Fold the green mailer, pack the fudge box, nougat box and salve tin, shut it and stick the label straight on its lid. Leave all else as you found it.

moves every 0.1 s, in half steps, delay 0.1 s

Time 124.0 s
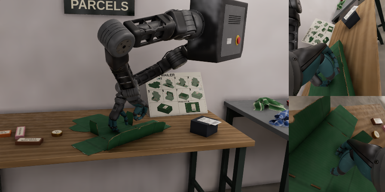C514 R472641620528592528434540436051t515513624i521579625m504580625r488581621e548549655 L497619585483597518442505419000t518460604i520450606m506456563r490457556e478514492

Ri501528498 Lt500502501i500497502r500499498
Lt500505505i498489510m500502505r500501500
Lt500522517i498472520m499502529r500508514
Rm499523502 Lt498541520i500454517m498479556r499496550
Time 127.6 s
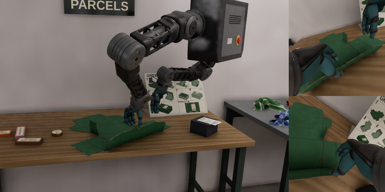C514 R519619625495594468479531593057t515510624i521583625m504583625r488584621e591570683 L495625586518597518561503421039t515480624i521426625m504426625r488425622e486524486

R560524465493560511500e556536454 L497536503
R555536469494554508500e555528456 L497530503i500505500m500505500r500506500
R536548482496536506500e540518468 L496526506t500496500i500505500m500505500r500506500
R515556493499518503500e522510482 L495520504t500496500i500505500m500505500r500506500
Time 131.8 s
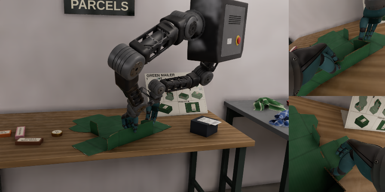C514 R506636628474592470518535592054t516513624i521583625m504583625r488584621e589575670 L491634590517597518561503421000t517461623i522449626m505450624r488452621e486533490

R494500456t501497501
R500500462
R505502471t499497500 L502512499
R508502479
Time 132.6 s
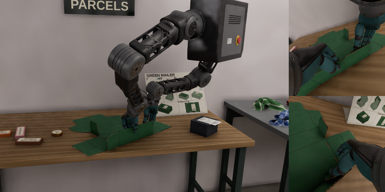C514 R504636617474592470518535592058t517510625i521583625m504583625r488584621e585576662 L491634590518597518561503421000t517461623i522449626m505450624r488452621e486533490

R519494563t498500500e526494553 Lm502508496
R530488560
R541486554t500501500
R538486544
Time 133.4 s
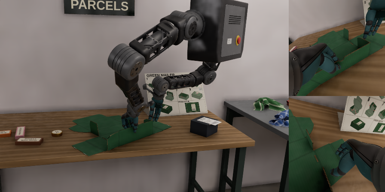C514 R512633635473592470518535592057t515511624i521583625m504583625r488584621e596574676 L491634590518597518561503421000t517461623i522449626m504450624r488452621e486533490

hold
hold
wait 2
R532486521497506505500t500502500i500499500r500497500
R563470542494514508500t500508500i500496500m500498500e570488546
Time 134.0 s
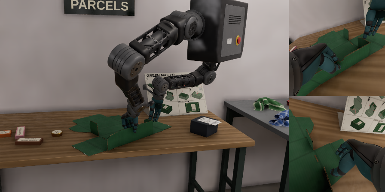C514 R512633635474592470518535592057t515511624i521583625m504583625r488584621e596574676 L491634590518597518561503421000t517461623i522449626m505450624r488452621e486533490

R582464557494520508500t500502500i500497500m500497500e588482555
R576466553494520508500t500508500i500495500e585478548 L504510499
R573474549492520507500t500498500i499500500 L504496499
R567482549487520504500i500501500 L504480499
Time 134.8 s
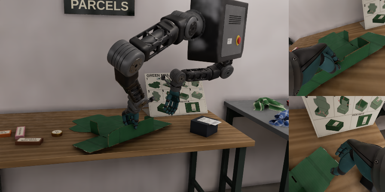C514 R536627652458584465539551577051t515514624i521580625m504580625r488581621e627567691 L491628590517597517562503421000t517461623i522449626m505450624r488452621e486529489

R502558506470516493500e504500499 L500474500
R499554504473514494500
R500536500484508495500
R500514500493504498500
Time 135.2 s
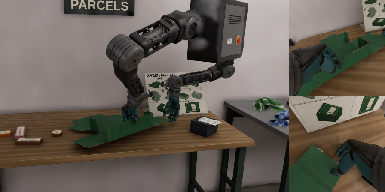C514 R537638653457577453549563560051t515514624i521580625m504580625r488581621e629567690 L491622590517597517562503421000t517461623i522449626m505450624r488452621e485525487

hold
hold
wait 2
L499500503
L497498503
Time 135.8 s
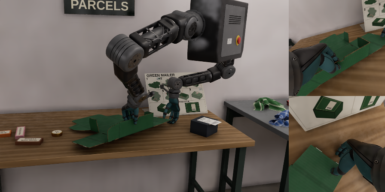C514 R537640653457576452551565557051t515514624i521580625m504580625r488581621e629567690 L491622590518597517562503421000t517461623i522449626m505450624r488452621e485525488

hold
hold
Lt500468483i497524487m500510494r501506497
hold
R496500495
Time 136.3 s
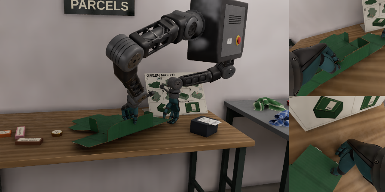C514 R537640653457576452551565557051t515514624i521580625m504580625r488581621e629567690 L491622590518597517562503421000t517461623i521449626m505450624r488452621e485525488

R481500481
R468500468 L500500500
R460502463
R464496468503498501500
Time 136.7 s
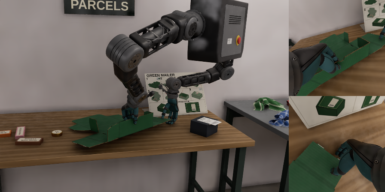C514 R534639650457576452551565557051t515514624i521580625m504580625r488581621e625569687 L491622590518597517561503421000t516461623i521449626m506450624r488452621e485525488

R478478478509494503500
R489460487515490506500t500497500i500502500m500503500r500502500e485498505 L500504500
R492456488519488506500 L500516500
R488460489520488504500i500502500m500502500 L500526500
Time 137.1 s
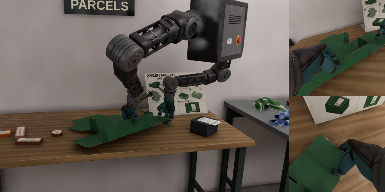C514 R528635644457578454547562562052t515513624i521581625m504581625r488581621e620572685 L491622590517597517561503421000t516461623i521449626m506450624r488452621e485525488

R488464483520488504500 L500530500
R486464484520490504500t500497500i500503500m500503500r500503500 L500530500
R485464482520492502500i500503500 L501532502
R480466479522492501500 L500532500
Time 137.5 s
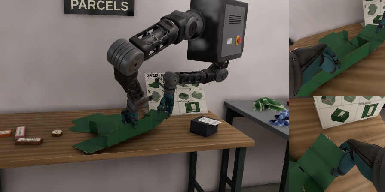C514 R526628642458583463540554574058t515511624i521585625m504583625r488583621e616572684 L491628590518597518561503421000t516461623i521449626m506450624r488452621e486529489

R479466475522492501500 L500532500
R477468476519494500500t500497500i500503500m500503500r500503500e453506486 L499528498
R477472474513498500500e452506482 L500518500
R472474473509502497500e451506474 L498512501
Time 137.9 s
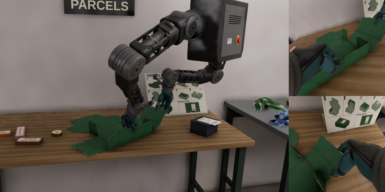C514 R522621638459587473535543583064t515508624i521588625m504586625r487586621e607574681 L490634591517597518561504421000t516461623i521449625m506450624r488453620e487533490

R473476471507502496500e452508470 L498512501
R471478470507502496500t500496500i500501500m500503500r500503500e451506468 L498512501
R471486470505502496500e453504467
R468492466505502496500 Lt504465481i498523488m499508496r500502499
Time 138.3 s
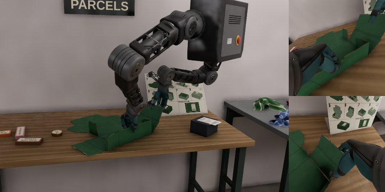C514 R517616632460589479537537585069t515506624i521592625m504589625r487589621e597575675 L490634591518597518561503421000t516461623i521449625m506451623r488453620e486534491

R468494466i500498501
R465498465504500499500t500497500i500500501m500503500r500503500
R462512462
R461522458
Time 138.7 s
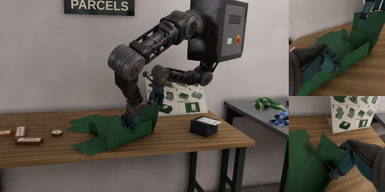C514 R510614625462591482539533586075t515502624i521594625m504592625r487591621e588575668 L490634591518597518561503421000t517461623i521449625m505450624r488453620e486534491

R468518466i500498500e467496471
R479508480i500497500
R489502493i500497500
Ri500497500
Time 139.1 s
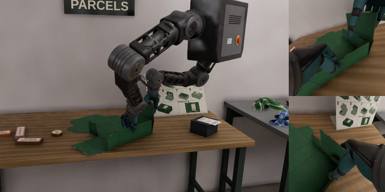C514 R503618618462591483539533586079t515500624i521595625m504594625r487594621e581575661 L490634591518597518561503421000t517461623i521449626m505450624r488453620e486534491

hold
hold
R497498505491496505500i500498501 L501512497
R494494508480490511500 L503512497
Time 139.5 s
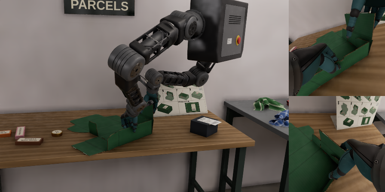C514 R503618618462591482539533586078t515500624i521593625m504594625r487594621e581575661 L490634591518597518561503421000t517461623i521449626m505450624r488453620e486534491

R494492513477488512500
R495490510478488511500
R492494503486492509500
R492496496
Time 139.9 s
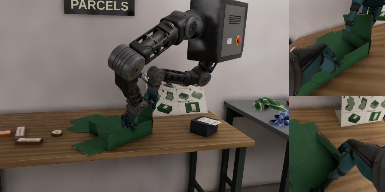C514 R501616619457584467529548583078t515500624i520593626m504594625r487594621e587575667 L490634591517597518561503421000t517461623i521449626m505450624r488452620e486534491

R491498490498500501500i501498500
R490498489
R489500487i501497500
R486502484i501496500
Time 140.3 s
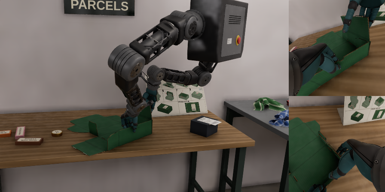C514 R499615618456583464528550582079t515500624i520595625m504594625r487594621e586575666 L490634591517597518561503421000t517460623i520449626m505450624r488452620e486534491

R480506479i501494500
R477512474m501498500e476494485
R476520472i501493501m501496501
R479526473i501495501m501493502
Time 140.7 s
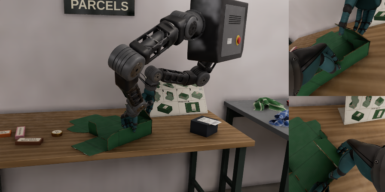C514 R497616615457583465529549582081t515500624i521594625m503599624r487594621e583575663 L490634591517597518561504421000t517460623i520448626m505450624r488452620e486533491

R479530475496500501500i500501500m502490503
R479532473494502502500i499503500m503488504
R481532475m504486505
Rm501495502r500499502
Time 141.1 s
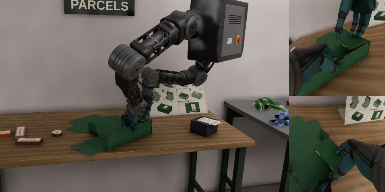C514 R494617613460586468531546583077t515500624i522591625m504594624r488595620e578573659 L490634591517597518561503421000t517461623i520449626m505450624r488453620e487533490

R504514499493500504500m500502500
Rm499504499r499505501
R504508501m499504499
Rr498506501
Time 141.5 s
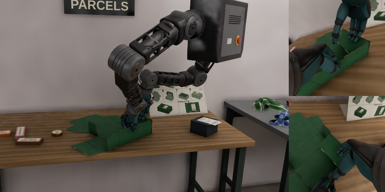C514 R492620611458584465531549582077t515500624i521593625m505591626r489590622e578574658 L490634591517597518561504421000t517460623i520448626m505450624r488453620e487534491

Rr498506500
R504512501498502501500r498507500
R504518501497504499500
R504524501496506495500r498507499
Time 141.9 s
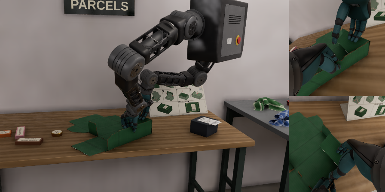C514 R492620611458584465531550581078t515500624i521593625m504593625r488592622e579574658 L490634591517597518561504421000t517460623i520448626m505450624r488453620e487534491

R505526503498506494500r498507499e494498502
R510512505505502496500e489494510 Lt501482493i499512495m500504498r500501500
R515484508515494499500m499502500r497507499e482486523 Lt499500500i500501500m500501500r500501500
R520458508522486501500e481484525 Lt500502500i500498500m500498500r500498500
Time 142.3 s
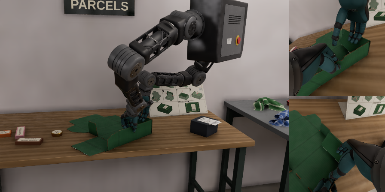C514 R492622610460585467535548581077t515500624i521593625m504592625r488593622e576573658 L490634591517597518561504421000t517461623i520448626m505450624r487452620e487534491

R523450513525480500500r498507499e484484527 Lt500504500i500495500m500496500r500495500
R526454515522476497500 L499494498t500500499i500499500m500498500r500498500
R527456518519474494500r501499500 L497470497t500501500i500497500m500497500r500497500
R528460522518472492500m501500500r502495500 L495452497t499515501i500484500m500486501r500483501
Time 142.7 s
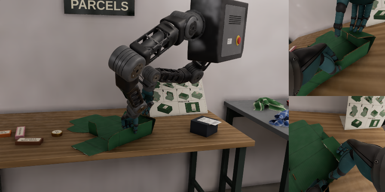C514 R497613613464590476523534591078t515500624i521593625m503594625r485599621e573570663 L490635591518597517562503421004t517465624i520445626m505447624r487449620e487534491

R528460522516472491500e480468549 L495446497t498524500m500479501r500476501
R523470518512478492500r501496500e471460552 L494446496t498520500i500483499m499482501
R510484511e478472530 L494448496t499507500r500489500
L496460495t500498500m499496500
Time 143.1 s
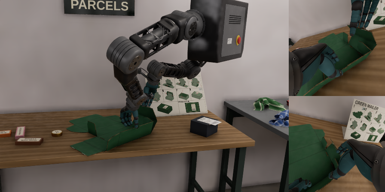C514 R503605617473594480507523597078t515500624i521593625m504594625r487595621e570564672 L489624590517597517562503421040t515484624i520429626m505429625r487428622e485526488

Li501498500
R500502500502500499500
hold
R500500500500500500500
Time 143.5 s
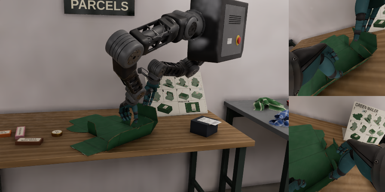C514 R503605618474595481506521597078t515500624i521593625m504594625r487594621e569563673 L489619589517597517562503421042t515482624i521425625m504425625r487424621e485522487

Ri500501500m500499500
Rt501497500i499504500m500486497r500493500
Rt501493500i497508500m500461481r501468491 L500500500
Rt500490499i495510498m501455462r502450468
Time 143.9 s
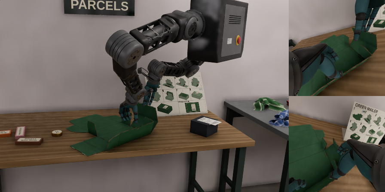C514 R503605618474595481506521597078t515500624i521594625m504590625r487593621e569563673 L489619589518597517562503421042t515482624i521425625m504425625r487424621e485522487

Rt500491499i496508498m502468457r502457451
Rm502486471r502479457
Rr501495476
Ri499500500m500499493r501499491
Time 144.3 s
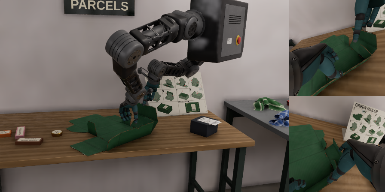C514 R503605618474595481506521597071t515488623i516605624m506545581r490541575e569563673 L489619589518597517562503421042t515482624i521425625m504425625r487424621e485522487

hold
Rm500500497r500500498
Li500498500
Lt499510501i500486499m500493500r500498500
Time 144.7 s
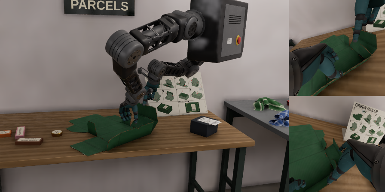C514 R503605618474595481506521597071t515488623i515605624m506544574r490540566e569563673 L489619589518597517562503421042t515482624i521425625m504425625r487424621e485522487

Lt498528499i500471496m500476498r500485500
Lt499542491i500455486m500458490r500467495
Lt499542484i500459483m500459487r500457488
Lt499528485m500468485r501461484
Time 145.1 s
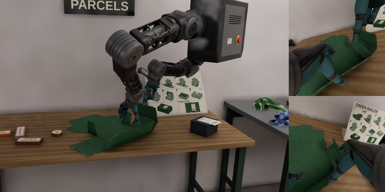C514 R503605618474595481506521597071t515488623i515605624m506543574r490540566e569563673 L489619589518597517562503421096t514515621i521388618m504393621r487402620e485522487

Lt501515488m500483490
Lr500488493
Li500499499
hold
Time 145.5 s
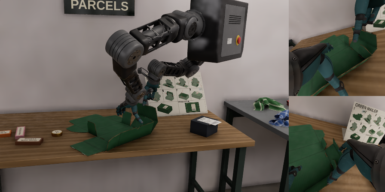C514 R503605618474595481506521597071t515488623i515605624m506543574r490540566e569563673 L489619589518597517562503421096t515536606i521370607m504370608r487369605e485522487

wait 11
R480508492501484508500t500505501i500490502 L470498512492498496500t500496504i500505504m500505504r500505504
R460514486503468516500t500511501i500482502 L439498525487494492500t500497503i500503502m500501501
R449516487504462520500t500513501 L421496535484492490500t500489508i499507505m500504502
R449514485502460520500t500513500i500489500e485478520 L424496531484494490500t500498502i500501501m500500501e470512537
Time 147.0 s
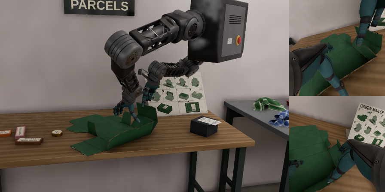C514 R499606616471593479495520598061t515493624i515596625m506543574r490540566e568562674 L483619591520597513563497422096t515534609i521373610m504372610r487372608e483523489

R453516484502460520500t500512500i500490500e488478521 L430496530482494489500t500492505i500506503m500504502
R451516485502460520500t500513500i500489500e489480518 L426496531482494491500t500503499i500499500m500501502
R449516485502460520500t500513500i500489500e492484515 L426496531484492490500t500497502i500503502m500501501
R449518485502460520500t500511500i500495500e492484515 L427498528484492490500t500504498i500497499
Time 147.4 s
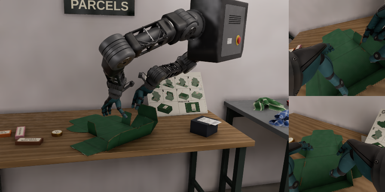C514 R489609612465590472465515593038t515509624i515581626m506543574r490540566e565558678 L468618597527596502565483426096t515528613i521378612m504375612r487374609e477526497

R451520485502462520500t500499500e492486513 L427498528482494489500t500503498
R451526485502462520500t500508499i501488498m500500499r500500499e492488507 L425498529482494491500
R453540484504464518500t500502500i500498500m500501500r500501500e492494496 L426496531484494490500
R456552483503470516500t500504500m500501500r500500501e493502485 L429500528484494490500
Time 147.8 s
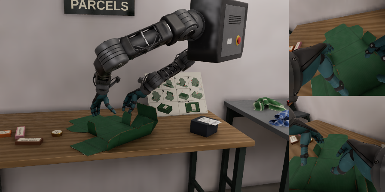C514 R478614609461585464440506579027t515516624i515573625m506543574r490540566e563555680 L453618603534594491567470432096t515531611i521375611m504374612r487374609e471530508

R468562485501482510500m500500501r500500501e496512474 L437510525485494492500
R479568486499492504500e497518465 L447520520485494494500
R487570487e499522460 L467532509490496495500
R492570488498498501500e510532454 L485540501495498497500
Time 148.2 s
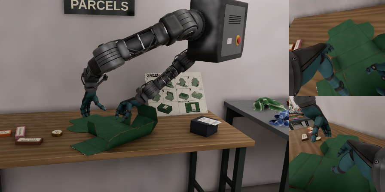C514 R471625605461583460428500570023t515520624i515573626m506544575r490540567e562557675 L440619608541590483567458439096t515532611i521375611m504374612r487374609e467534521

R492568488e522542446 L498542494
R492566490e527544442 L504540494
R496550493e522534453 L506540492
R499532498e516520472 L506536494
